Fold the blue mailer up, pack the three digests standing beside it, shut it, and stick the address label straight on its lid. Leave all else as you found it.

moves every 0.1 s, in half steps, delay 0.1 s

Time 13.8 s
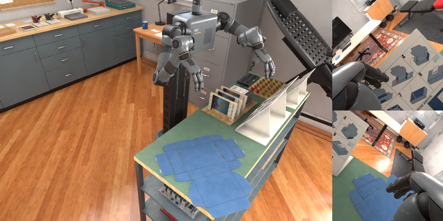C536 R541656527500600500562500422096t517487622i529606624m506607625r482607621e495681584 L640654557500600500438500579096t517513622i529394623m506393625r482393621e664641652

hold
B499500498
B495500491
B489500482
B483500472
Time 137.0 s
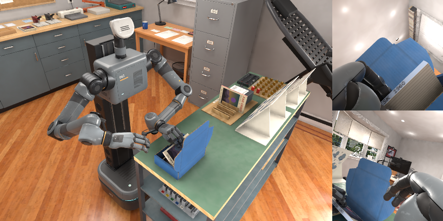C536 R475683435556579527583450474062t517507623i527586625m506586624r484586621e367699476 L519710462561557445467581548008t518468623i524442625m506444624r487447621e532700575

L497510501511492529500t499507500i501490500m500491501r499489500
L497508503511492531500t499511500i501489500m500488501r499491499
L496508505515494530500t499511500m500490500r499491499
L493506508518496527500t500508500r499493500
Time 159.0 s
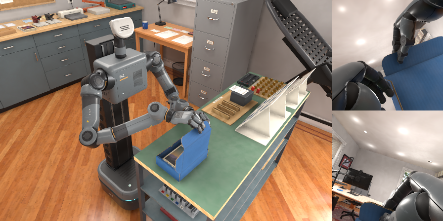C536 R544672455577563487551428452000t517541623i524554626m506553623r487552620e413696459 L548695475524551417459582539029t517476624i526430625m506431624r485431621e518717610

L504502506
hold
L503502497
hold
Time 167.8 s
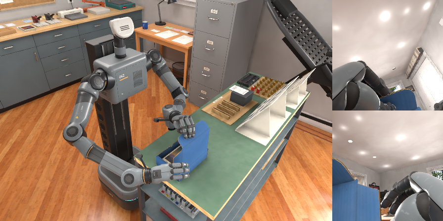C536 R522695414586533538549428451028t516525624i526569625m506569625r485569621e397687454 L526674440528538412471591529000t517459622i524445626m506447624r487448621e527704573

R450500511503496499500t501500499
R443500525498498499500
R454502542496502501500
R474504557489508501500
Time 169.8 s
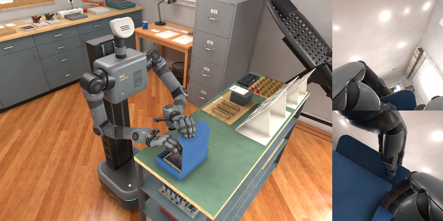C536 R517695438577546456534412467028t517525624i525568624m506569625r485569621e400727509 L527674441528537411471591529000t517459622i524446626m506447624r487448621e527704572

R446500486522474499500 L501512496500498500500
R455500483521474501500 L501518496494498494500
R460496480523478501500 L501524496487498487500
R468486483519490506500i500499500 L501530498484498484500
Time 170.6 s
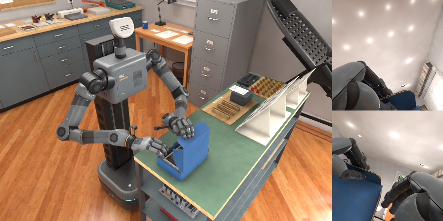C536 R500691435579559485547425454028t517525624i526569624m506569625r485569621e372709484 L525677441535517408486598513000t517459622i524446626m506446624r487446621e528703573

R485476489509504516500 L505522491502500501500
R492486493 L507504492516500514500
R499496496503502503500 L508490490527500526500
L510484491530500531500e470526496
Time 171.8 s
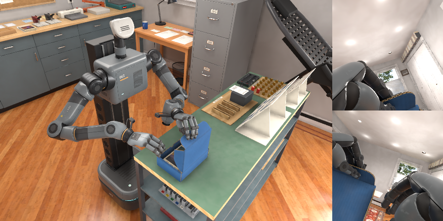C536 R496687433572568487553433448028t517525624i526569624m506569625r485569621e367699476 L528674439524551418459582540000t516461623i524448625m506447624r487448621e525703569

hold
hold
R501502498
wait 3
Rt500495499i500505500m500505500r500505500 Lt503482493i499513495m500505498r500504498
Rt500489499i501511500m500510500r499511500 Lt500501500i500501500m500501500r500501500
Rt500484500i501516500m500515500r499516500 Li500499500m500499500r500499500
Rt500483500i502517500m500517500r498517500 Lt500501500i500498500m500498500r500498500
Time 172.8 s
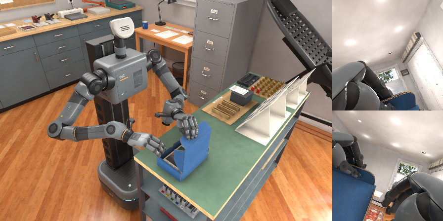C536 R496687433572568487553433448041t517518623i526576624m506576625r485576621e367699476 L528674439524551418459582540000t516462623i524446626m506447624r487447621e525703569

Ri501511500m500512500r499511500 Lt500501500i500495501m500498500r500498500
Lt500502500i500496500m500497500r500497500
Lt500508499i501487499m500491500r499492500
Lt500513500i502481497m500486500r499487500
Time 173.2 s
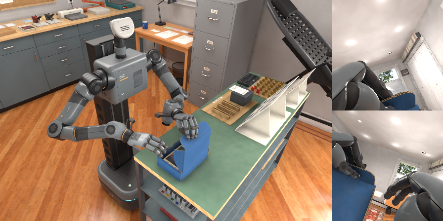C536 R496687433572568487553433448069t517504624i527589625m506590625r484590621e367699476 L528674439524552418459582540003t516464624i524445626m506444624r487444621e525704569

Lt501517500i502478495m500486500r498483500
Lt501518500i502481498m500484500r498482500
Lt500518500i501484501m500482501r498481500
Lt500519500i501485502m500480501r499486500
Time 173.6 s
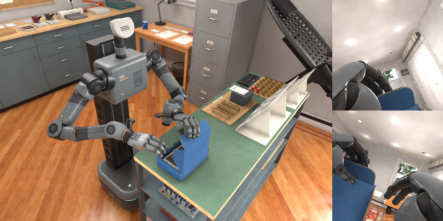C536 R496687432572568487553433448069t517504623i527589625m506590625r484590621e367699476 L528674438524552418459582540038t517480623i526424623m506428624r485427621e525704569

Lt500519500i501484501m500479500r498483500
Lt500513500m500486499r499486499
hold
Lm500498500
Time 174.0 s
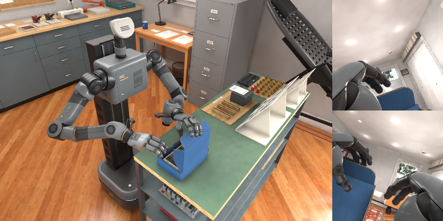C536 R496687432572568487553433448069t517504623i527589625m506590625r484590621e367699476 L528674438524552418459582540083t517503624i528404625m506403624r483405621e525704569

L500498500
L500496500
L500496500
L500496500
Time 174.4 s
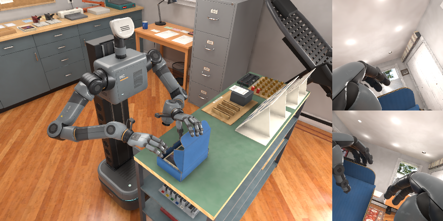C536 R496687432572568487553433448069t517504623i527589625m506590625r484590621e367699476 L528674438524552418459582540085t516504624i528403625m506402625r483403621e525703569

L496490513
L488480534
L486476548
L482474553
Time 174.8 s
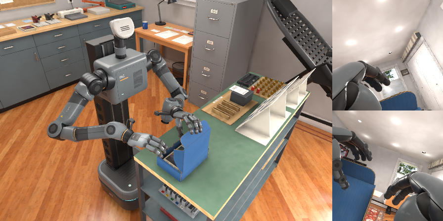C536 R497687432572568487553433448069t517504623i527589625m506590625r484590621e367699476 L526671443524552418459582540085t517504624i528403625m506402625r483403621e526704572

R504490489500502506500e501476477 L498482563504502506500e521502543
R515476467501506517500e513444443 L524496578509508511500e537496572
R528466461502508524500 L541506590512512515500e543492592
R536462468506506525500 L546510594515512518500e542484601
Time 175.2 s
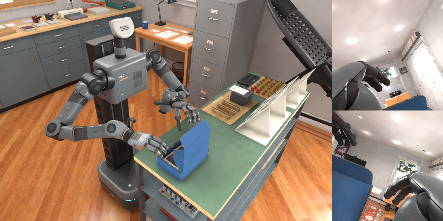C536 R498684428566574485557438446070t517504623i527589625m506590625r484590621e370690466 L528668458518556419456578545085t517504624i528403625m506402625r483403621e533704587

R539462477510506527500 L548512590515512518500e541472605
R539462484512506527500 L551518581517514518500
R542464489512506527500 L560530567518516521500
R545468492510506527500 L571542553520520523500
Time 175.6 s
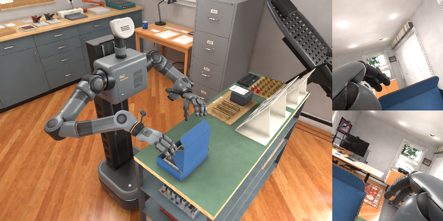C536 R506677423549587489566455439070t517504623i527589625m506590625r484590621e383674453 L538672477501567426451565558085t517504624i528403625m506402625r483403621e541696609

R546472501509504524500 L575552540523522525500
R546478509508504522500 L575558529526522523500
R546486520506504519500 L568562512527522520500
R547496531504502514500 L559568488530522517500
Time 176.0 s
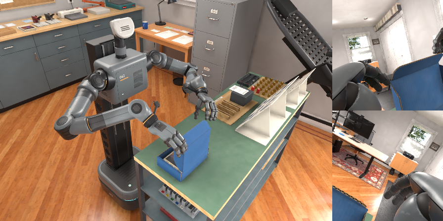C536 R516673424532595493570472434070t517504623i527589625m506590625r484590621e401669447 L553685485478577440453545576085t517504624i528403625m506402625r483403621e548675621

R546502539503502509500 L549574466533524513500
R547506543503502509500 L539578452535526510500
R547506543501500509500 L527580444535526510500
R547504548501500509500 L520584441533526507500
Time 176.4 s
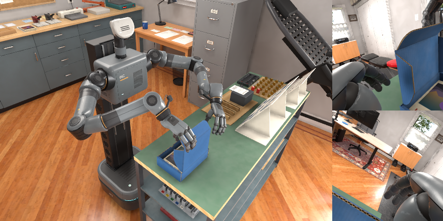C536 R526673433524597495571479433070t517504623i527589625m506590625r484590621e414668447 L563701479461586466465521591085t517504624i528403625m506402625r483403621e553669601

R545504549502500507500 L501578446526520505500
R542502552503500505500 L472572452512510502500
R537500553 L456560462504502499500
R536498555501500503500e543494510 L456542475
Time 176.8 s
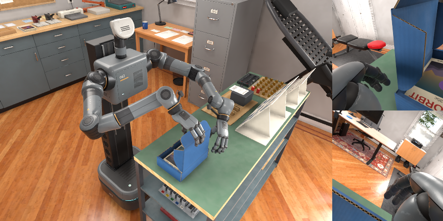C536 R534674442519598497572484432070t517504623i527589625m506590625r484590621e424668448 L562716469454587484476505597085t517504624i528403625m506402625r483403621e551673585

R528500541e535490508 L469522485
R514500520 L485512495
hold
L498500499
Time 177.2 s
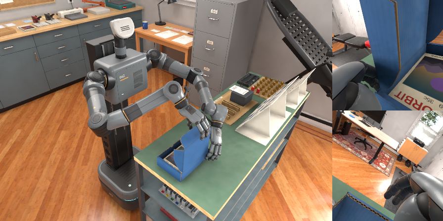C536 R540674450518598497572485432070t517504623i527589625m506590625r484590621e431667450 L556723465455588484476505597085t517504624i528403625m506402625r483403621e549675583

hold
hold
hold
R499498502
hold
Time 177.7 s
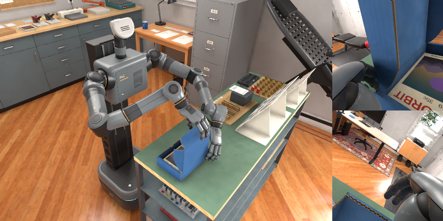C536 R540674450518598497572485432070t517504623i527589625m506590625r484590621e431667450 L556723465455588484476505597085t517504624i528403625m506402625r483403621e549676583

hold
hold
R482500515505500504500 L497500501
R464502530509500510500 L495500503
R457502538511500512500 L492498504
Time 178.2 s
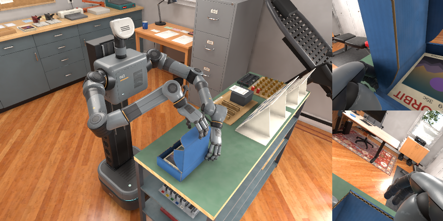C536 R536674454515599500573489432070t517504623i527589625m506590625r484590621e430667449 L555723465455588484476505597085t517504624i528403625m506402625r483403621e549676583

R457502538511500512500 L492498504
R459506539511500512500 L497500503
R460510537511500510500
R460514537511500510500m500499500
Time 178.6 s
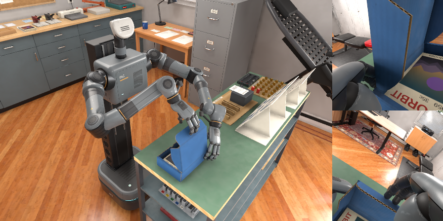C536 R528675461508599507573499431070t517504623i527589625m506591625r484590621e428668449 L554723466455588484476505597085t517504624i528403625m506402625r483403621e550676584

R460518537511500512500m500498500
R463524536510500514500
R465528535512500515500m500497500e488504498
R466530533516498516500e483488494
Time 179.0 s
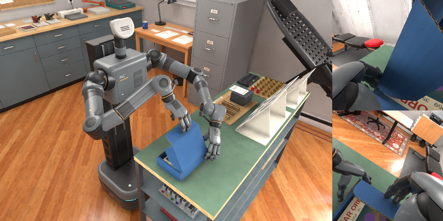C536 R518680470498599516572512432070t517504623i527589625m506591624r484590621e425670449 L554723466455588484476505597085t517504624i528403625m506402625r483403621e550676584

R468534532519498519500m500497500e484482492
R471540528520500522500e489484494
R477540524520500522500e491486495
R487524513513500513500
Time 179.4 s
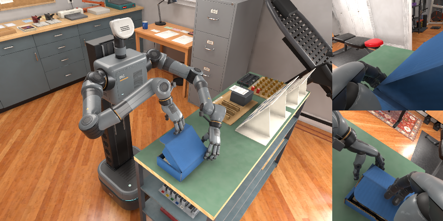C536 R511688477484594529569532435069t517504623i527589625m506588624r484590621e421667447 L554723466455588484476505597085t517504624i528403625m506402625r483403621e550676584

Rm500501500
hold
hold
R515508486497500495500m500501500 L499500502
R530518472492502491500 L499500504
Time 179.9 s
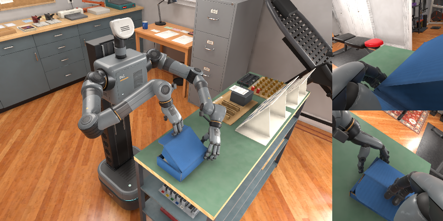C536 R511689477483594530569534436069t517504623i527589625m506589624r484589621e421667447 L554722466455588484476505597085t517504624i528403625m506402625r483403621e550676584

R536524468489502490500r500502499 L501500504
R536526470487500487500m500503501 L501500504500502500500
R526526479483500482500m500503500r500501500
R515528488480500478500m500502500
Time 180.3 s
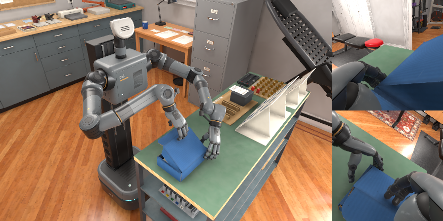C536 R519694470491597522571522433070t517504623i527589625m506590625r484590620e421669448 L554723467455588485476505597085t517504624i528402624m506402625r483403621e550676585

R507530492479500476500m500501500
R510530489479500476500 L498500499
R513530487481500481500 Li500501501
R516532484486500485500m500499500
